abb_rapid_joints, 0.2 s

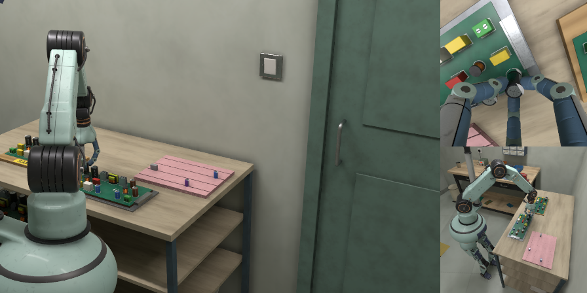R joints -35 41 92 -3 43 6, 436 321 61, -2 2 -100, 85 52 -1, 17, tips 0 -16 146, 15 9 146, -14 8 145. Torso joints 307. Base. Camera -924 -955 918, 81 43 -40, 47 -88 1
MoveAbsJ [-35.1,40.7,92.4,-2.9,42.7,5.8], vmax, fine, tool0;
g_MoveTo 17.4;
Set_thumb [0.0,-16.1,145.9];
Set_index [15.2,9.3,145.9];
Set_middle [-13.8,8.3,145.1];
Set_torso [306.6];
Set_base [0.0,0.0,0.0];

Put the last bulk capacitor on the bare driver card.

MoveAbsJ [-35.1,41.0,92.4,-2.9,42.5,5.8], vmax, fine, tool0;
g_MoveTo 2.6;
Set_thumb [0.0,8.8,131.0];
Set_index [-13.9,-11.4,121.9];
Set_middle [13.9,-7.5,124.3];
